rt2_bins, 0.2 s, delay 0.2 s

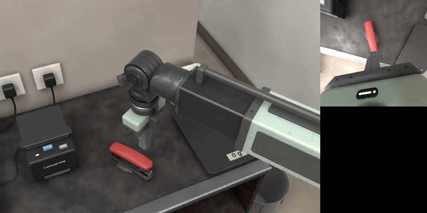R 402 -530 941, 0 0 -100, -87 -50 0, 0. Camera 633 20 1737, -30 -61 -74, -91 41 3

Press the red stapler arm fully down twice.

0 128 128 141 128 128 128 255
